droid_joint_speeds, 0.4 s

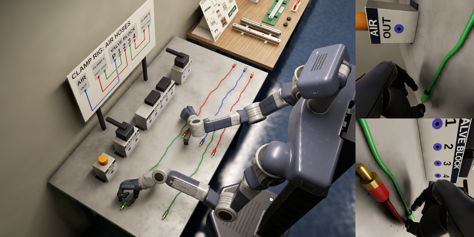R joints -14 33 -38 62 -36 -96 37, 524 -112 17, -9 -70 -71, 99 -14 1, 8, tips 15 31 124, 16 64 125, 6 44 73, -10 40 65, -21 39 59. L joints 44 25 -39 76 -23 -53 -10, 563 458 31, 0 70 -71, -100 0 1, 16, tips 15 -25 124, 15 -68 125, 6 -44 74, -10 -40 66, -21 -39 59. Torso joints 654. Base. Camera 151 768 1357, 27 -51 -82, -87 -49 2

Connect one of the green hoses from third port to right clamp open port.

[0.00, -0.01, 0.00, -0.02, 0.00, 0.01, 0.01, 1.00, -0.001, 0.011, 0.001, 0.000, -0.012, 0.002, 0.000, 0.000, 0.000, -0.001, 0.000, 0.004, 0.000, 0.000, 0.003, 0.00, 0.00, 0.00, 0.00, 0.00, 0.00, 0.00, 0.84, 0.000, 0.000, 0.000, 0.000, 0.000, 0.000, 0.000, 0.000, 0.000, 0.000, 0.000, 0.000, 0.000, 0.000, 0.000, 0.000, 0.000, 0.000, 0.000]
